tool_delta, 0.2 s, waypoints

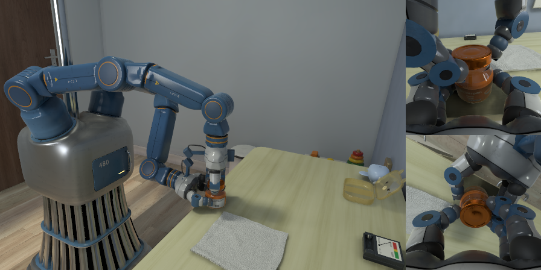R 46 380 702, 1 100 0, 7 0 100, 36, tips 0 -29 114, 18 28 116, -19 31 117. L 42 424 710, 87 9 -49, -49 0 -87, 51, tips 0 37 115, 16 -35 117, -15 -37 118. Camera 453, 1 32 95, 100 -3 0

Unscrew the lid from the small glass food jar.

R501496502500501449485t499519489i484486492m522480489 L495499501500499500485t500476490i496518494m498518494
